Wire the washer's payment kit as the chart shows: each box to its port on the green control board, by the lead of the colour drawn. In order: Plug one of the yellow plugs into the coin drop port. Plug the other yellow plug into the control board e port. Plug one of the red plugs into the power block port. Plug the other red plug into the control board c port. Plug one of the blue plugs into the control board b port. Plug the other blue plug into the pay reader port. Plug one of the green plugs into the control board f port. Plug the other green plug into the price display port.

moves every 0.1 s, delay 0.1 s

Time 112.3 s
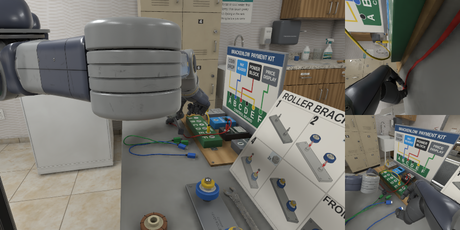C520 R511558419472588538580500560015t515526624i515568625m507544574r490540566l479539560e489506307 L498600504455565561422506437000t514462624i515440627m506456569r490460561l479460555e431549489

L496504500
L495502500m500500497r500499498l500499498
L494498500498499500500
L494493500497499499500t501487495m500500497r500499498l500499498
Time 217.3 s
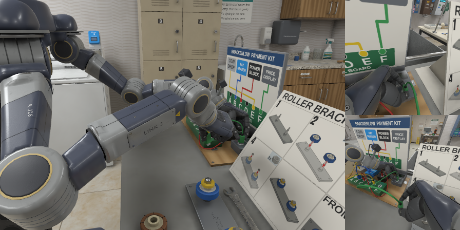C520 R527568400484582555596500528005t507532624i516559625m506545563r490543556l478542551e452548315 L564586434506578438402493482005t517468624i516440626m507455563r490457556l478458551e460557483

hold
hold
L497508500
L497510500
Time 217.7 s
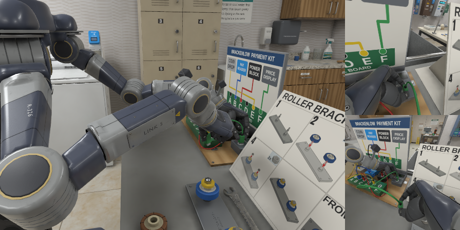C520 R527568400484582555596500528005t507532624i516559625m506545563r490543556l478542551e452548315 L564586434507578437402493481005t517468624i516440626m507455563r490457556l478458551e459557483

L497511500
L497513500
L497514499
L497515499t499471487i506531484
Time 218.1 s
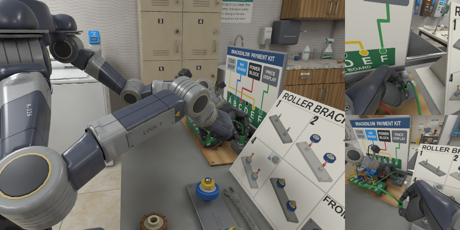C520 R527568400485582555596500528005t507532624i516559625m506545563r490543556l478542551e452548315 L564587434507577437402494481005t518468624i516440626m507455563r490457556l478458551e459558483

hold
hold
hold
Li505529486
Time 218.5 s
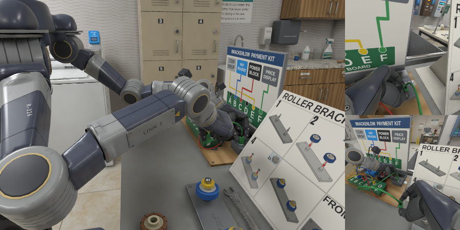C520 R527568400484582555596500528005t507532624i516559625m506545563r490543556l478542551e452548315 L564588434507577437402494481006t517469624i516442625m507455563r490457556l478458551e459558483

hold
L497507500
L497502500
L497501500
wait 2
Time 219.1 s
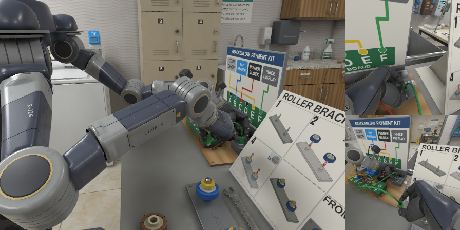C520 R527568400484582555596500528005t507532624i516559625m506545563r490543556l478542551e452548315 L564588434506578438402493481006t517469624i517441625m507455563r490457556l478458551e459558483

Lt499481494i502519493
Lt500497499i500504499
Lt501502500i501499500
Lt501503500i501498500
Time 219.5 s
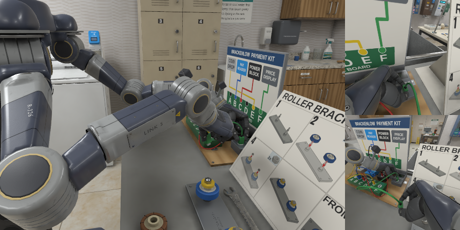C520 R527568400484582555596500528005t507532624i516559625m506545563r490543556l478542551e452548314 L564588434506578438402493481006t516469624i515440626m507455563r490457556l478458551e459558483

Lt500503500i500497500
Lt500506500i500494499m500500502r500501501l500501501
Lt499506500i499491499m500501505r500501502l500500503
Lt499504500i499493499m500500506r500502506l500501503
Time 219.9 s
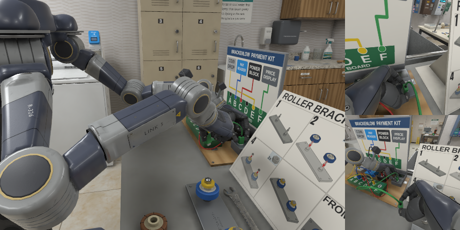C520 R527568400484582555596500528005t507532624i516559625m506545563r490543556l478542551e452548314 L563589434506578438402492482013t516473624i516436626m506455564r490458556l478459551e459558483

Li499497500m500500506r500501504l501502506
Lm500500506
Lr500500502l500500503
Ll500500502
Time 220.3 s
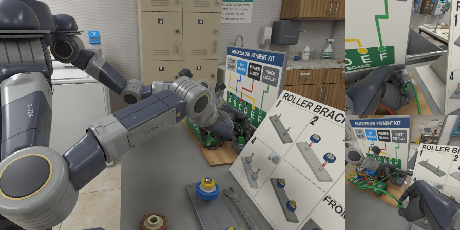C520 R527568400484582555596500528005t507532624i516559625m506545563r490543556l478542551e452548314 L563588434506578438402493482020t516477624i515429625m507456571r490459561l478461557e459558483

Lr500500502
L499498501m500500501r500500502
L498496503r500500502l501500501
L498492506r500500502
L497488510r500500502
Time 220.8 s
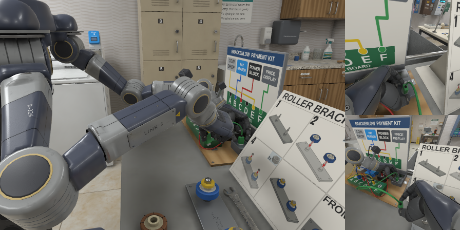C520 R527568400484582555596500528005t507532624i516559625m506545563r490543556l478542551e452548314 L563588434506578438402493482020t516477624i515429625m507456574r490459564l478461559e459558483

L497482513e502495510
L497476514
L498469512
L497464509
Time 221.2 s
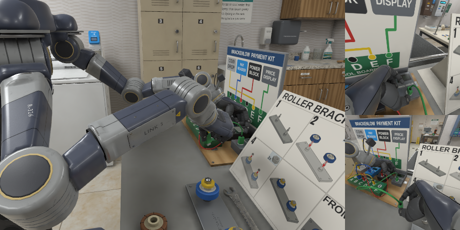C520 R527568400484582555596500528005t507532624i516559625m506545563r490543556l478542551e452548314 L563580439506578438402493481020t516477624i515429625m507456574r490459566l479461560e459557487

L494459506501501499500
L488456504502501498500
L479453502503502498500
R498499503500501500500 L469457503504503497500
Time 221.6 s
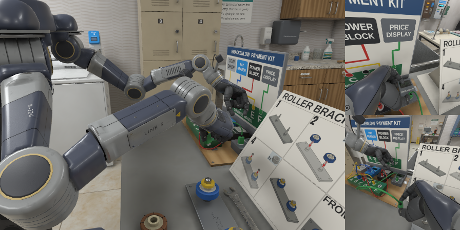C520 R527568400484582555596500528005t507532624i516559625m506545563r490543556l478542551e452548314 L561563442507579439402495482020t516477624i515429625m507456574r490459566l479461560e461553490

R498498506500502501500 L461466508504503497500e491505517
R498498509500502501500 L454477515503503498500
R498497512500503501500 L449487522501503499500
R498497514500504501500 L446495527500503500500
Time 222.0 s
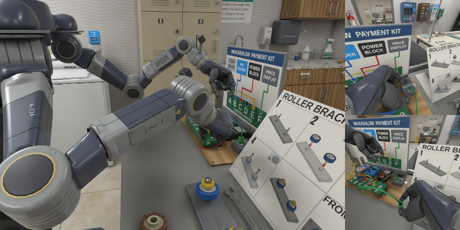C520 R527568402485582555597501525005t507532624i516559625m506545563r490543556l478542551e453547315 L545548446509582443401500485020t516477624i515429625m507456574r490459566l479461560e457556496

R497497515499504501500 L445498529500503501500
R497497515499504502500 L448501530500503501500
R497497515500504502500 L453507531
R498497516500505502500e512495506 L461516535500502501500
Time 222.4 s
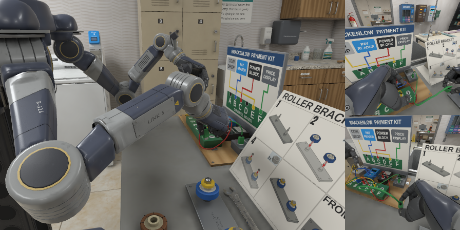C520 R526567408486582556598503520005t507532624i516559625m506545563r490543556l478542551e457547317 L523547459508582443401501488020t516477624i515429625m507456574r490459566l479461560e445565503

R498497517500505502500e514494507 L471526540
R498496517500505502500 L478533542
R497497517500505502500 L482534541
R497497514499504501500 L486530536
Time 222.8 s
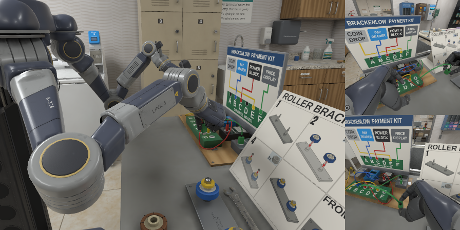C520 R526566415487581557599507512005t507532624i516559625m506545563r490543556l478542551e463545320 L509557475506582443401500489020t516477624i515429625m507456574r490459566l479461560e429575504

R498498510500503501500 L490522525e482507499
R499498506 L493513515
L496505507
hold
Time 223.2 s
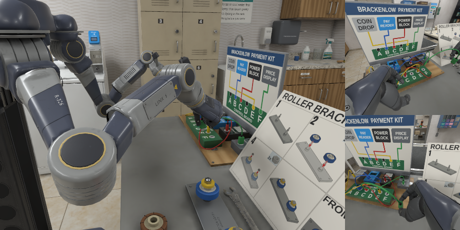C520 R526565420489581557599509508005t507532624i516559625m506545563r490543556l478542551e466544323 L505567487506582443401500490020t516477624i515429625m507456574r490459566l479461560e421579503

hold
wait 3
L500500499
hold
L499499499
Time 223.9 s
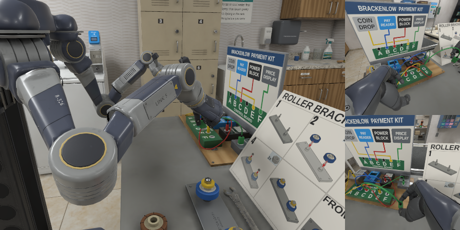C520 R526565420489581557599508508005t507532624i516559625m506545563r490543556l478542551e466544323 L505568488506582443401500490020t516477624i515429625m507456574r490459566l479461560e420579503

hold
hold
R501502504500501500500
R504505509500503501500
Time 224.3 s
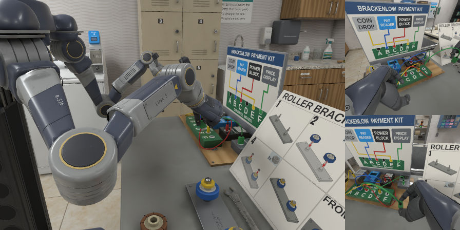C520 R526565420489581557599508508005t507532624i516559625m506545563r490543556l478542551e466544323 L505568488506582443401500490020t516477624i515429625m507456574r490459566l479461560e420579503

R509509515501505502500
R513512521501506503500
R515515525501507503500e517502524
R516516526502508502500t504514496i502488496e516502525
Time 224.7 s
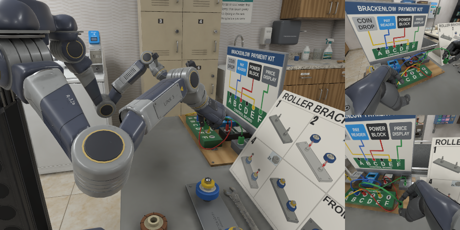C520 R531570427490580559599512500005t507532624i516559625m506545563r490543556l478542551e471546329 L505568488506582443401500490020t516477624i515429625m507456574r490459566l479461560e421579503

R514515525502507502500
R510513523501505502500t504516496i502486495
R507512521501503501500t504517495i501484494
R506511519501502501500t505511497i500489496
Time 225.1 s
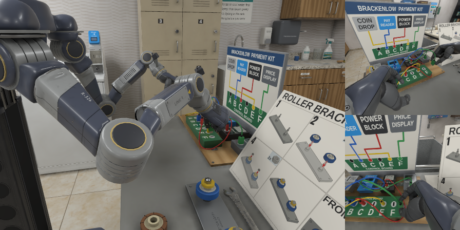C520 R537576438492579561598516492004t506533624i517559626m506545563r490543556l478542551e477547339 L505568488506582443401500490020t516477624i515429625m507456574r490459566l479461560e420579503

R505510517500502501500
R503509515500502501500
R502507511t505512497
R501504507
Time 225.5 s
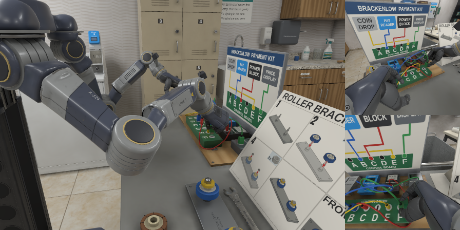C520 R540581446492578562598518490005t507532624i516559625m507545563r490543556l478542551e480548347 L505568488506582443401500490020t516477624i515429625m507456574r490459566l479461560e420579503

R500501503
R499500501
hold
hold
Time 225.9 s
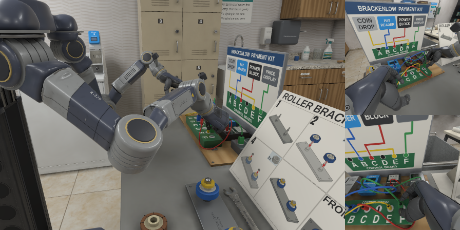C520 R540582447493578562598518489005t507532624i516559625m507545563r490543556l478542551e480549349 L505568488506582443401500490020t516477624i515429625m507456574r490459566l479461560e420579503

hold
hold
R499499499
R500499498
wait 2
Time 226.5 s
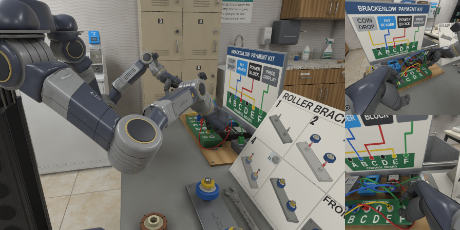C520 R540582447493578562598518489005t507532624i516559625m507545563r490543556l478542551e480549349 L505568488506582443401500490020t516477624i515429625m507456574r490459566l479461560e420579503

hold
R499501500500500501500
R499503500500499503500
R500504499499498503500e503496501
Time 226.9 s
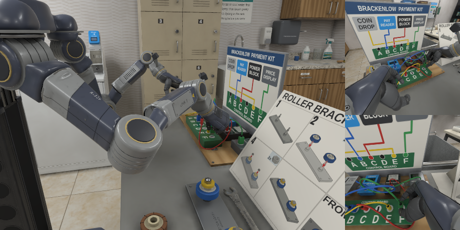C520 R540582447491578562598519490005t507532624i516559625m507545563r490543556l478542551e480549349 L505568488506582443401500490020t516477624i515429625m507456574r490459566l479461560e420579503

R500504499e502496501
R500504499
R499504500
R499503499
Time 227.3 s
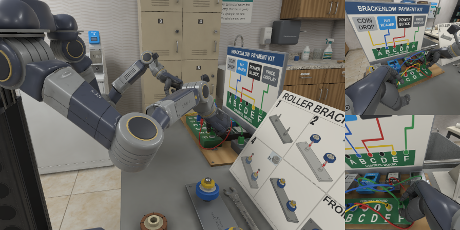C520 R541584447489578561597521491005t507532624i516559625m507545563r490543556l478542551e481548349 L505568488506582443401500490020t516477624i515429625m507456574r490459566l479461560e420579502

R498502499
R499502499500500501500t504515496i503487496
R499502500t504517495i503485494
Rt503520494i502483493
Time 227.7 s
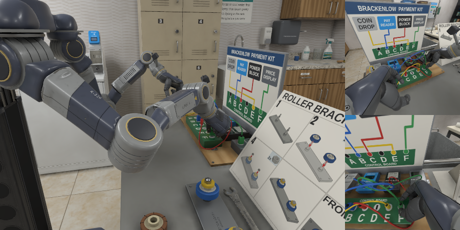C520 R541585446488578561597521491005t507532624i517558625m506545563r490543556l478542551e481548349 L505568488506582443401500490020t516477624i515429625m507456574r490459566l479461560e420579502

Rt504522493i502482492
Rt505524492i503480491
hold
Rt507528490i500478490
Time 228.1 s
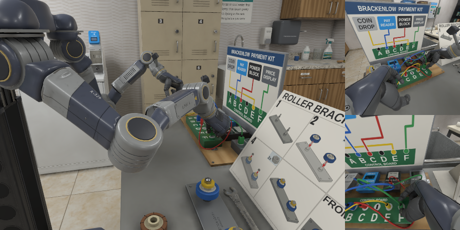C520 R540585447488578561597522491001t504534623i523555624m506545563r490543556l478542551e481548349 L505567488506582443401500490020t516477624i515429625m507456574r490459566l479461560e420579502

R499502500499500499500t510521493i495485494
R499503501498500499500t517519494i497483492
R498505501497500500500t520523493i501478489
R499507500497500500500t521527491i503475487
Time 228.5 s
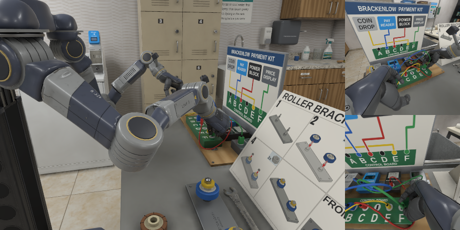C520 R541585447489579561598520491000t496536621i517554624m506545563r490543556l478542551e481548350 L505567488506582443401500490020t516477624i515429625m507456574r490459566l479461560e420579502

R498508498497500500500t521530489
hold
hold
hold
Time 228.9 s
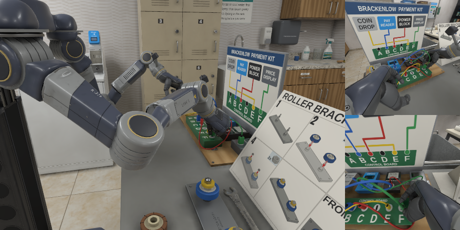C520 R541585447490580559598519491000t496536621i518553624m506545563r490543556l478542551e482548350 L505567488506582443401500490020t516477624i515429625m507456574r490459566l479461560e420579502

hold
R498504499
R498501499
R499498500
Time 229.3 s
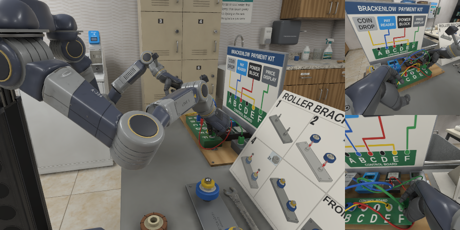C520 R541585447490580559598519490000t496536621i518553624m506545563r490543556l478542551e482548350 L505568488506582443401500490020t516477624i515429625m507456574r490459566l479461560e420579502

R499496499
R499496499
Rt520523494i502481491
Rt520515499i501489496m500500499r500500499l500500499
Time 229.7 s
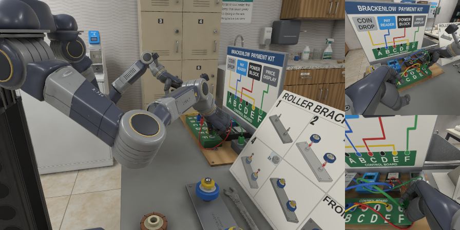C520 R541584447489581558598520490000t496537621i518553624m506545563r490543556l478542551e482547351 L505568488506582443401500490020t516477624i515429625m507456574r490459566l479461560e420579503

Rt519514499i500490496
Rt518513499i499489496
R499498499t513514497i500489496m500500501l501500500
R499496499t507514497i501489497
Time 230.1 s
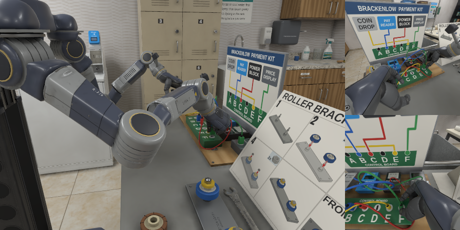C520 R541584447489581558598520490005t506532625i516558626m507545562r490543555l478542550e482547351 L505568488506582443401500490020t516477624i515429625m507456574r490459566l479461560e420579502

Rt505513497i502489496r500500501
Rt505512497i502489496l500500501
Rm500500501r500500501
R499499500t505511498i501490497r500500501l501499502
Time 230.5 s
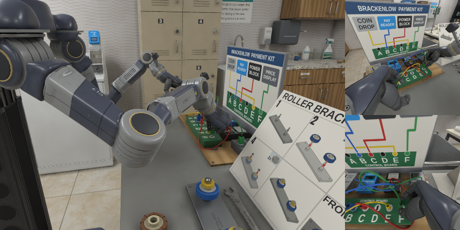C520 R541583447489581558598520490005t507532625i516559626m507545563r490543556l478542551e482547351 L505568488506582443401500490020t516477624i515429625m507456574r490459566l479461560e420579502

Ri501491497m500499502r500500502
Rr500499502
Rt505511498m500500502l500500501
R499500499499500499500
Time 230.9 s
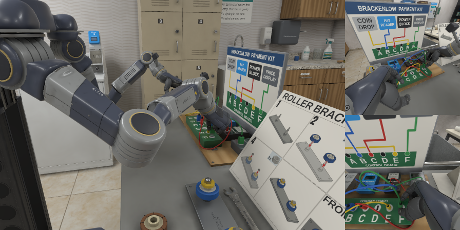C520 R541583447489581558598520490005t508532625i516560626m507544565r490542558l479541552e482547351 L505568488506582443401500490020t516477624i515429625m507456574r490459566l479461560e420579502

R498500499498501498500m500500501
R497499500497501498500r500500501
R497499500496501497500l501500501
R498500500496500497500m500500501e504495502
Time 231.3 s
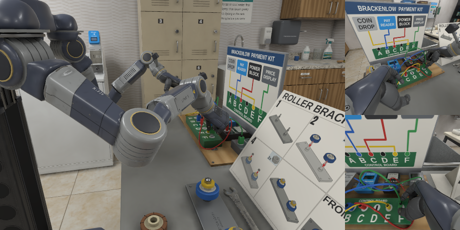C520 R540583447492583555598517489005t509531625i516560626m507544566r490542559l478541553e483546351 L505568488506582443401500490020t516477624i515429625m507456574r490459566l479461560e420579502

R498500500497500497500
hold
hold
hold
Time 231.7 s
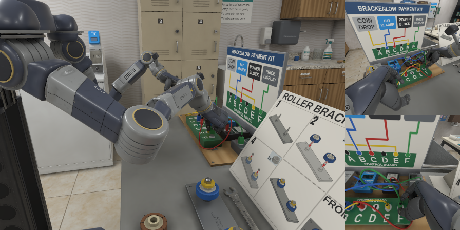C520 R540583447495585552598513488005t509531625i516560626m507544567r490542559l479541554e484545352 L505568488506582443401500490020t516477624i515429625m507456574r490459566l479461560e421579503

R499501499500498500500
R500502499500496500500
R500502499500496500500
R499502499
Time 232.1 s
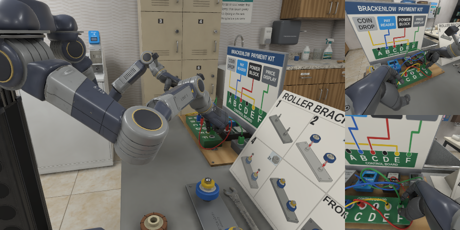C520 R540584447493585552599514492005t509531625i516560626m507544567r490542559l479541554e483545351 L505568488506582443401500490020t516477624i515429625m507456574r490459566l479461560e421579503

R499503499
R499503499
R499504499
Rt503512497i501489497m500500499r500500499
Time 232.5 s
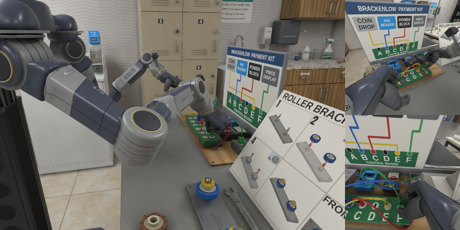C520 R540585447492585552599513493005t509531625i516560626m507544567r490542559l479541554e483546351 L505567488506582443401500490020t516477624i515429625m507456574r490459566l479461560e420579503

R499504499t502514496i501488496m500500498l500500499
Rt502515496i502487496r500501498l500500498
Ri502485495m500501498r500501498
Rt501516495i502484495m500501498r500501498l500501498
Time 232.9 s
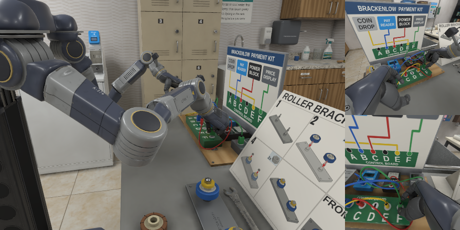C520 R540585447493585552599513493005t510532625i516560626m507544565r490542558l479541552e483546351 L505568488506582443401500490020t516477624i515429625m507456574r490459566l479461560e420579503

Rt501517495
R498503500499499499500t500519494i503481493
R497502500499498498500m500500499
R497501499499498498500r499500499
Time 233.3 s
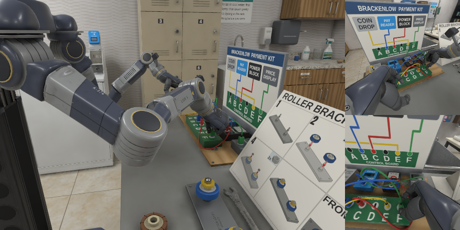C520 R540585447493585552599512494004t506533624i516559626m507545563r490543556l478542551e483546351 L505568488506582443401500490020t516477624i515429625m507456574r490459566l479461560e421579503

R498501499500499498500
R498502499500499497500
R498503499
R498504499500499499500
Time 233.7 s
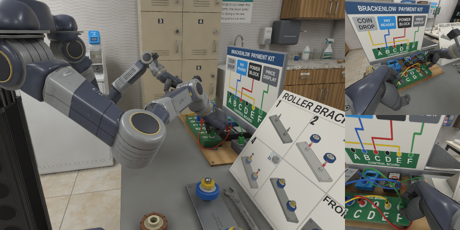C520 R540585447495586551600508495004t505533624i516558626m507545563r489543556l478542551e482546350 L505567488506582443401500490020t516477624i515429625m507456574r490459566l479461560e421579503

R499505499
R499505499
R498505499499500500500
hold
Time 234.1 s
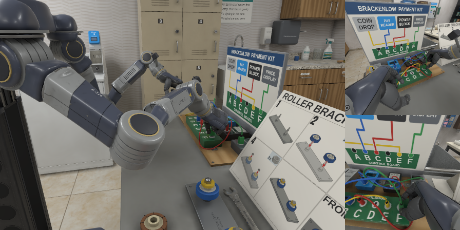C520 R540585447496585552600507496004t505533624i516558626m507545563r489543556l478542551e482547350 L505567488506582443401500490020t516477624i515429625m507456574r490459566l479461560e421579503

hold
R499503499
R499502500t505516496i502485495
R499501500t506514497i502487496
Rt506513497i501488496
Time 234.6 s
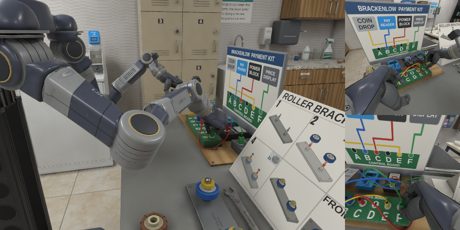C520 R540585447496586551600507496004t505532624i517558626m507545563r489543556l478542551e482547350 L505568488506582443401500490020t516477624i515429625m507456574r490459566l479461560e421579503

Ri501489496
Rt506512498i501490497
Ri501490497m500499501r500500501l500500501
Rt506512498i501491497
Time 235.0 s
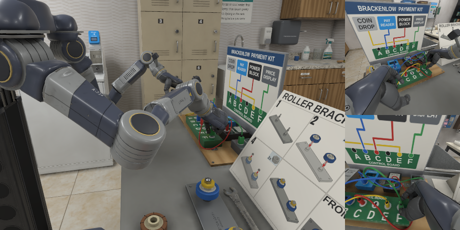C520 R540585447496586551600507496005t506532625i517558626m507545563r489543556l478542551e482547350 L505568488506582443401500490020t516477624i515429625m507456574r490459566l479461560e421579503

Rt505511497m500499502l501499501
Rr500500501l501499501
hold
R499501500499500501500t505511498i500491497m500500501
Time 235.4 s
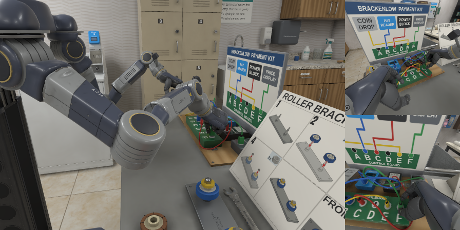C520 R540585447496586551600507496005t508532625i517559626m507544564r490543557l478541552e482547350 L505568488506582443401500490020t516477624i515429625m507456574r490459566l479461560e421579503

R499501500499501502500
R499501500499502502500
R499501500499502502500
R499501500498501502500e504494504
